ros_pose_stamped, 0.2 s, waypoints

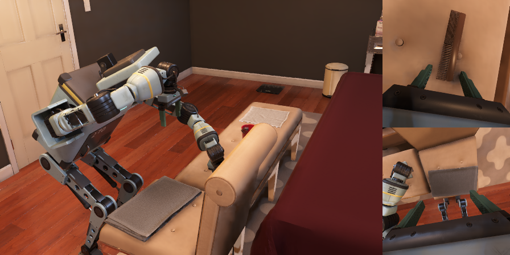R 518 -11 931, 0 0 -100, 0 -100 0, 110. L 620 300 484, 0 42 -91, 100 0 0, 67. Camera 1291 -1218 1546, -44 79 -42, 88 47 -4
right_pose: {position: {x: 0.5178, y: -0.0111, z: 0.9312}, orientation: {x: 1.000, y: 0.000, z: 0.000, w: 0.000}}
right_gripper: {position: 0.1100}
left_pose: {position: {x: 0.6203, y: 0.2997, z: 0.4842}, orientation: {x: -0.689, y: -0.692, z: -0.152, w: 0.150}}
left_gripper: {position: 0.0666}

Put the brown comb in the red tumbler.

right_pose: {position: {x: 0.5178, y: -0.0111, z: 0.9313}, orientation: {x: 1.000, y: 0.000, z: 0.000, w: 0.000}}
left_pose: {position: {x: 0.6204, y: 0.3007, z: 0.4842}, orientation: {x: -0.689, y: -0.692, z: -0.152, w: 0.149}}
left_gripper: {position: 0.0586}
